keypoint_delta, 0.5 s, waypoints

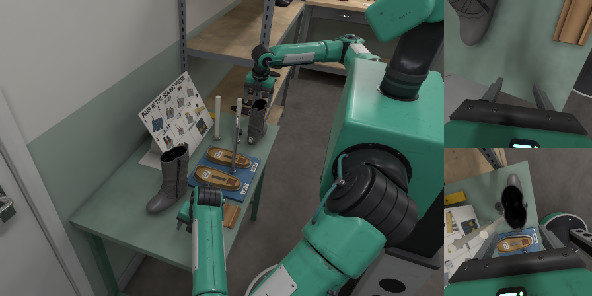R 179 654 1134, 3 99 13, 91 2 -40, 90. L -66 831 597, -25 95 18, 91 30 -30, 67. Base. Camera 906, 3 63 78, 100 -4 0

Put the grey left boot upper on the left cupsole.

R522509566505498512503499507 L500500500500500500500500500 B500500500
